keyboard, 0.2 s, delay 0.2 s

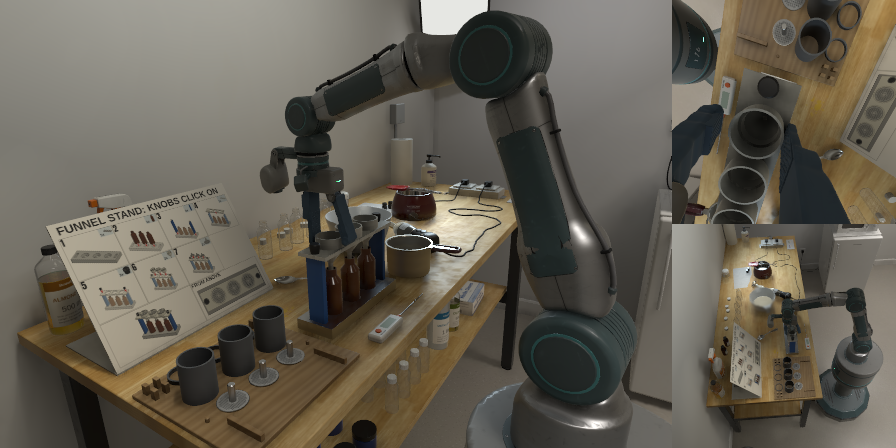R -51 294 881, 0 100 1, -83 -1 56, 71. Base. Camera 484, -1 29 96, 100 4 0

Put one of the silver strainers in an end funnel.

> a14 r7 s40 x20
